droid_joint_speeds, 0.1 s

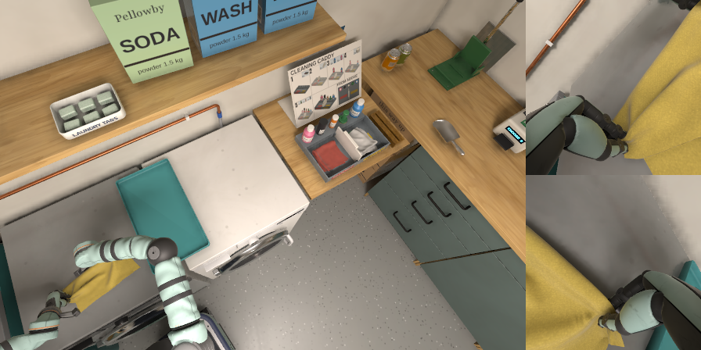R joints 97 40 -93 80 105 -83 90, 565 -104 27, -39 -9 -92, 92 -9 -38, 0, tips 13 32 105, 19 41 105, 3 41 105. L joints 104 50 -111 113 62 -69 127, 522 111 21, 3 0 -100, -100 -1 -3, 0, tips 12 -32 105, 20 -41 105, 4 -38 104. Torso joints 223. Base. Camera 115 -453 1234, 28 -27 -92, -60 -80 4

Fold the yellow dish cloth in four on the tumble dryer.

[0.00, -0.01, 0.00, -0.01, 0.00, 0.00, -0.01, 1.00, 0.000, 0.000, 0.000, 0.000, 0.000, 0.000, 0.000, 0.000, 0.000, 0.07, 0.02, 0.02, 0.04, 0.10, -0.03, -0.02, 1.00, 0.000, 0.000, 0.000, 0.000, 0.000, 0.000, 0.000, 0.000, 0.000, 0.000, 0.000, 0.000, 0.00]
